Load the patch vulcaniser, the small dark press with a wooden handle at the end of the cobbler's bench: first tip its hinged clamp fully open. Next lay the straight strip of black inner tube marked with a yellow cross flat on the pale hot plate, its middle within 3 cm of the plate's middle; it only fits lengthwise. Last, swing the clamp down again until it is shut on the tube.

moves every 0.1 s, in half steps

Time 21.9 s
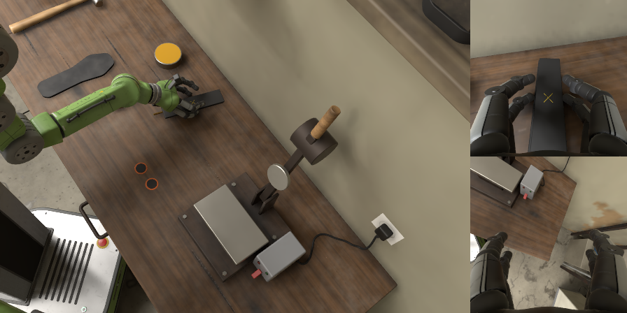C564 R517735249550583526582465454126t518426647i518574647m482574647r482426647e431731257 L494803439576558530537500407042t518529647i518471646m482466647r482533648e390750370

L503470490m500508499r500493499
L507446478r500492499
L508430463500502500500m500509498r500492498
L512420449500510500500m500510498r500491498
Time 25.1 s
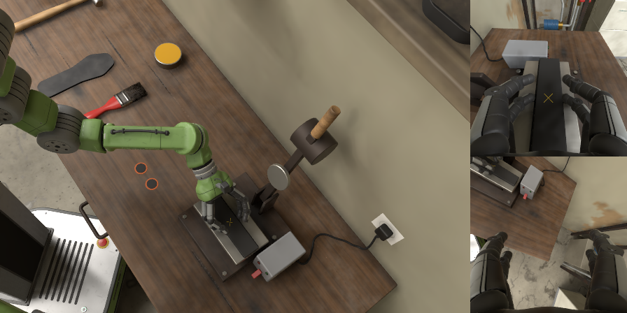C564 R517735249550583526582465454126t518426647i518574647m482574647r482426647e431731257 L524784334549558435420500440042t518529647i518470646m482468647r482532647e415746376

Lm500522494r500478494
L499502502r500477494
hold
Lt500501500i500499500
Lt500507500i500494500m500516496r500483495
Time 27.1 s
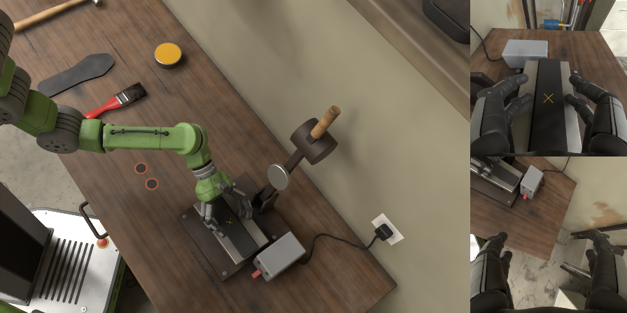C564 R517735249550583526582465454126t518426647i518574647m482574647r482426647e431731257 L523784334549558435420500440064t518540647i518460646m482463647r482538647e415746376

L502470504m500496500
L504456505m500498500
L505438509500496500500
L511420516497490500500
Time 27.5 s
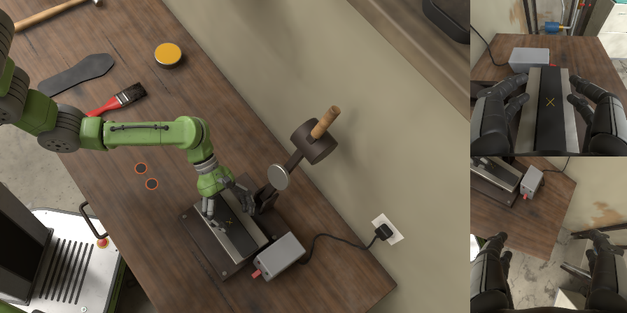C564 R517735249550583526582465454126t518426647i518574647m482574647r482426647e431731257 L525775335550558435421500439064t518540647i518460646m482459647r482541646e416745376

L514410524497482500500e509494502
L518408529496474502500e507494500
L520410530493468502500e507492498
L521410531494466501500e511488499
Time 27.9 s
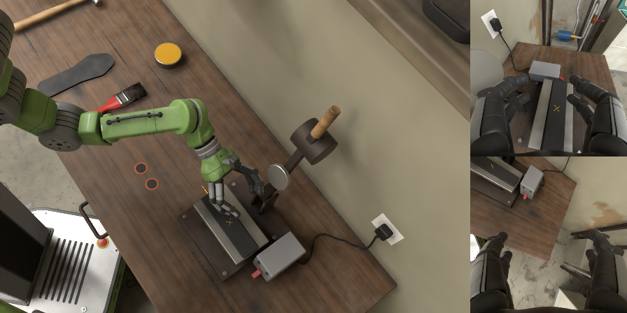C564 R517734249550583526582465454126t518426647i518574647m482574647r482426647e431732257 L529756341560556443433497426064t518540647i518460646m482459647r482541646e417744377

L521412531494464501500e515488497
L523414533494464501500
L522414534494464501500
L522414534494464501500
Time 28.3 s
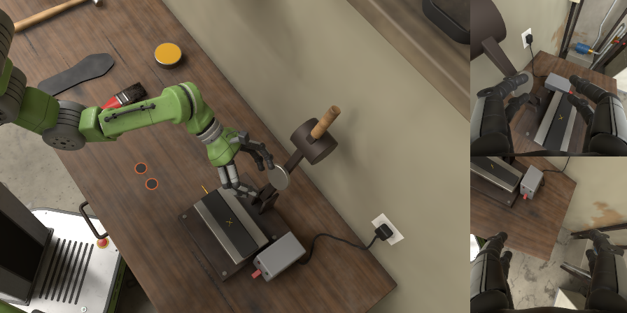C564 R517735249550583526582465454126t518426647i518574647m482574647r482426647e431731257 L534738348573555458455493411064t518540647i518460646m482459647r482541646e421741376

L523414536493462502500
L523414536495462504500
L523414536496464502500
L526416535494464501500
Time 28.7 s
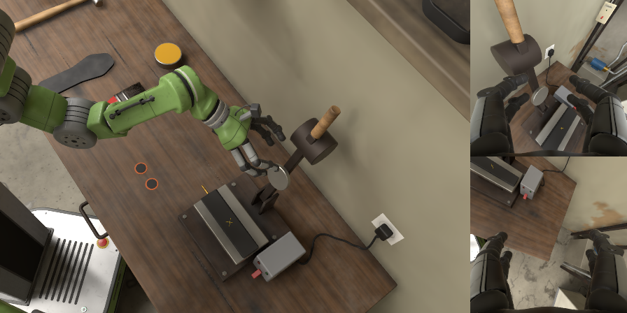C564 R517735249550583526582465454126t518426647i518574647m482574647r482426647e431731257 L540719356581555477480488403064t518540647i518460646m482459647r482541646e429734375

L528414536494464501500
L528412536496466502500
L532418534496472502500
L534430531497480500500
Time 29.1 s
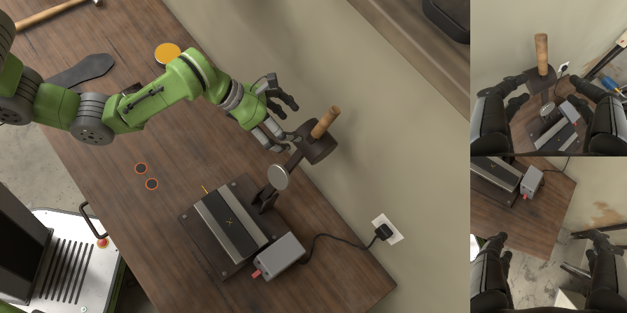C564 R517735249550583526582465454126t518426647i518574647m482574647r482426647e431731257 L547702364583555495504484401064t518540647i518460646m482459647r482541646e442723373

L532454524500488500500
L528478516
L519494507
hold
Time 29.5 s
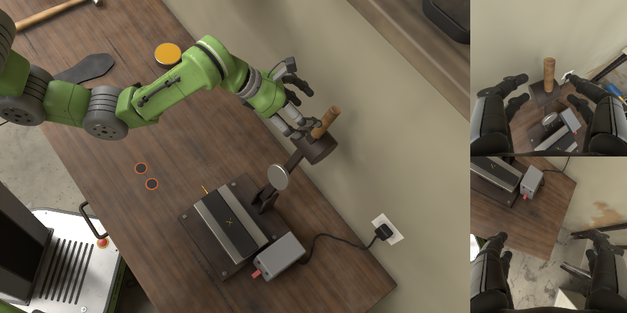C564 R517735249550583526582465454126t518426647i518574647m482574647r482426647e431731257 L553696368583556499510484402064t518540647i518460646m482459647r482541646e448717373

hold
hold
L497498500
L502502501t500497500i500503500m500503500r500497500
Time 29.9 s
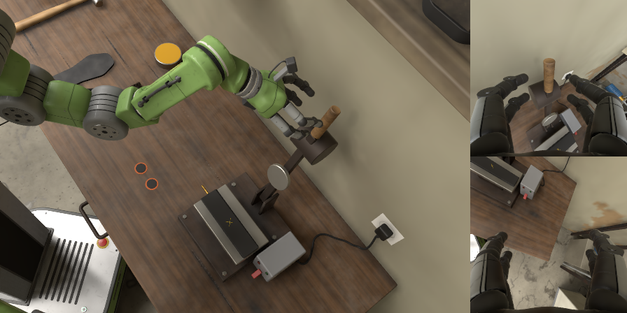C564 R517735249550583526582465454126t518426647i518574647m482574647r482426647e431731257 L553696368583555499510484402064t518540647i518460646m482459647r482541646e448717373

L519512502498500499500t500495500i500505500m500505500r500495500
L537522501t500495500
L550532501t500495500i500505500m500505500r500495500
L556536500t500495500i500505500m500505500r500495500
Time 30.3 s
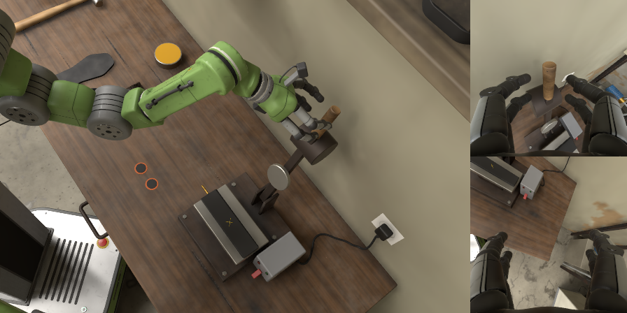C564 R517735249550583526582465454126t518426647i518574647m482574647r482426647e431731257 L561700368583555499509483402054t518535647i518464646m482464647r482536646e451717373

L544530501t500495500i500505500m500505500r500495500
L530520500500500497500t500495500i500505500m500505500r500495500
L519512502t500495500i500505500m500505500r500495500
L512510501t500495500i500505500m500505500r500495500
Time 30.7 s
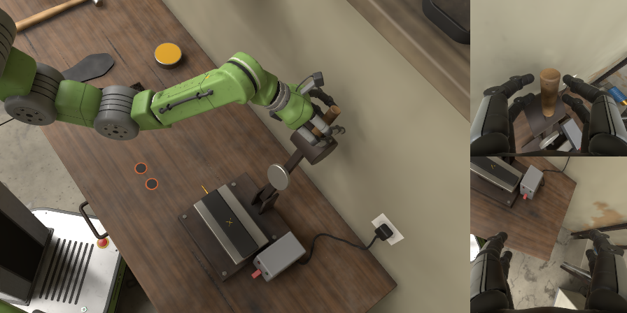C564 R517735249550583526582465454126t518426647i518574647m482574647r482426647e431731257 L569706368584555499509483402043t518529647i518470647m482469647r482531646e454717373

L504504501t500495500i500505500m500505500r500495500
Lt500495500i500505500m500506500r500495500
Lt500495500i500505500m500506500r500495500
Lt500495500i500505500m500506500r500495500
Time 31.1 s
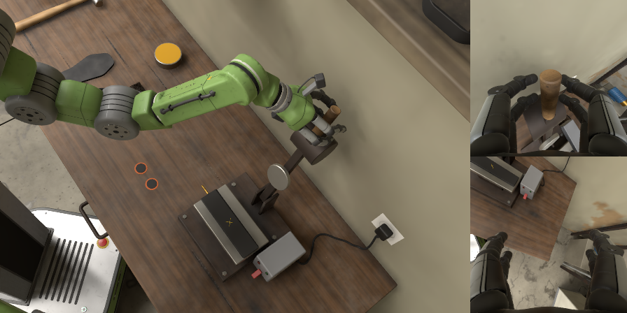C564 R517735249550583526582465454126t518426647i518574647m482574647r482426647e431731257 L570706368584555499509483402031t518523647i518476647m482476647r482525646e454717373

Lt500495500i500505500m500506500r500495500
Lt500495500i500505500m500506500r500495500
Lt500495500i500505500m500506500r500495500
L499498502t500495500i500505500m500506500r500495500
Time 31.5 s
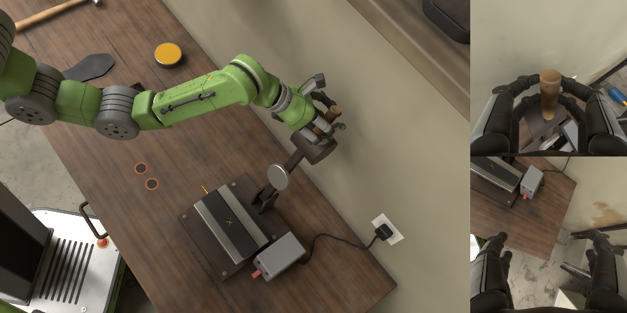C564 R517735249550583526582465454126t518426647i518574647m482574647r482426647e431731257 L570706368584554499509483402019t518516647i518481647m482482647r482519646e454717373

Re503496500 Lt500495500i500505500m500506500r500495500e508504499
Lt500495500i500505500m500506500r500495500
Lt500495500i500505500m500506500r500495500
L497498500t500495500i500505500m500506500r500495500
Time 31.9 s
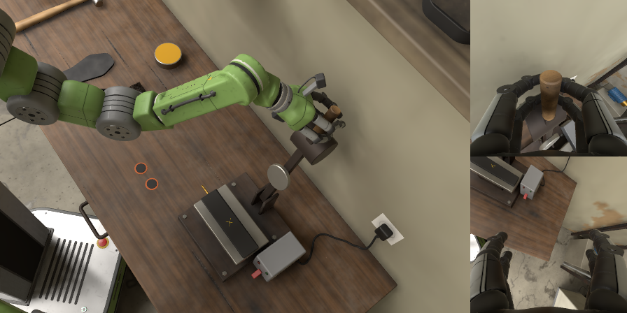C564 R517735249550583526582465454126t518426647i518574647m482574647r482426647e431731257 L570706368584554499509483402007t518510647i518487647m482489647r482514646e455718373

Lt500495500i500505500m500506500r500495500
Lt500495500i500505500m500505500r500495500
Li500505500r500495500
L496498499t500500499i500505500m500501499r500495500
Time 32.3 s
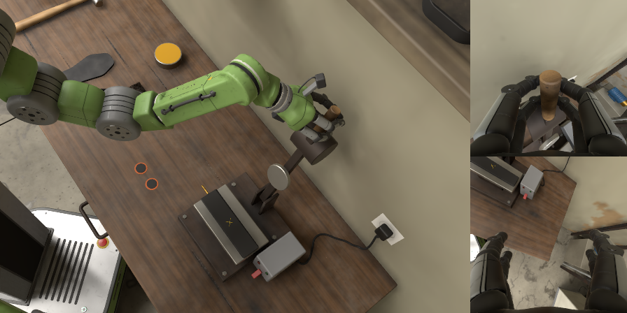C564 R517735249550583526582465454126t518426647i518574647m482574647r482426647e430731257 L570706368584554499509483402000t519506647i518491647m482494648r482509647e455717373

L489496494501502498500t500497498i500504498m500505497r500497498
L479492489502506494500t500494497i500508496m500511495r500492496
L466486479505512491500
L452482468507516488500t500492497i500509496m500515494r500491496
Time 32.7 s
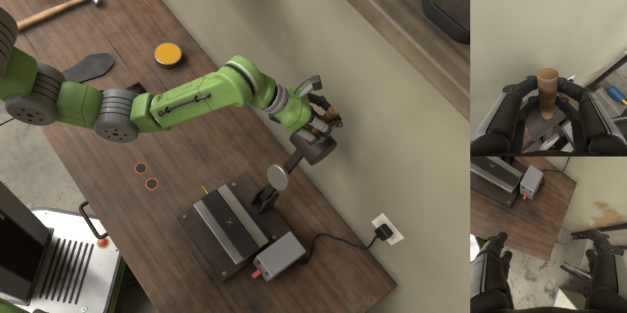C564 R517735249550583526582465454126t518426647i518574647m482574647r482426647e430731257 L568706366586551496505485401000t519505646i518493646m482492648r482508647e452720373

L436480456511522483500t500492497i500511495m500516493r500489495
L426482448512526481500t500491496i500512494m500518492r500487494
L423486446515526481500t500490495i500514493m500519491r500486493
L423492446517528481500t500488494i500515492m500518491r500484492
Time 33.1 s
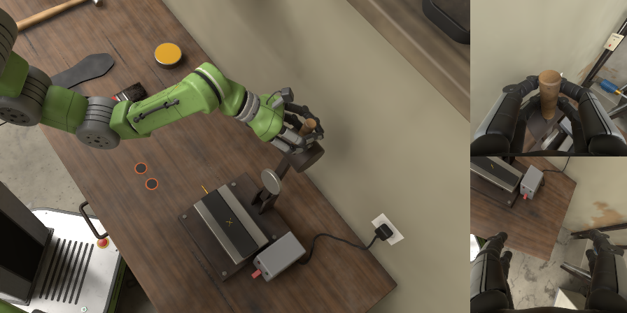C564 R516735249550583526582465454126t518426647i518574647m482574647r482426647e430731257 L555702356590540485487494401000t519505646i518493646m482495647r482507646e441728372

L425498447519528482500
L427502451521528483500m500516491
L427508451521526483500
L428512452522526481500i500516492m500516491
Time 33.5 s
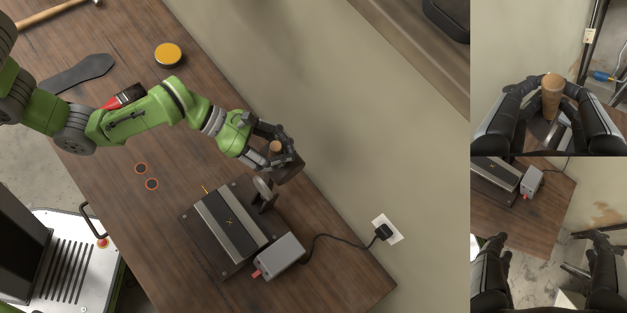C564 R517735249550583526582465454126t518426647i518574647m482574647r482426647e430731257 L540702343591531473468512406000t519504646i518493646m482497646r482507646e428736371

L429516455523526483500
L430522456523526483500
L433526459523526483500
L434528461526526482500
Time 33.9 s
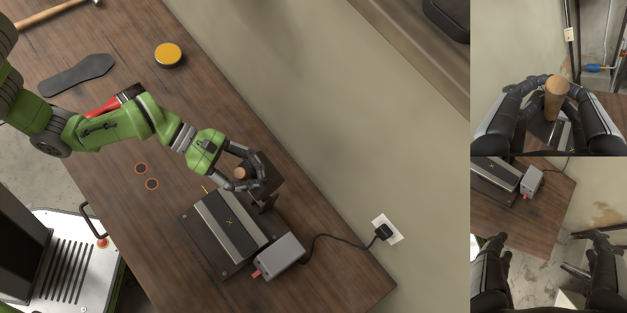C564 R517735249550583526582465454126t518426647i518574647m482574647r482426647e431731257 L528706333589526463456530415000t519504646i518493646m482498646r482508646e414741372

L435532463526524482500
L438536465526524482500
R496496505 L439540468525524484500
L439542471525524484500
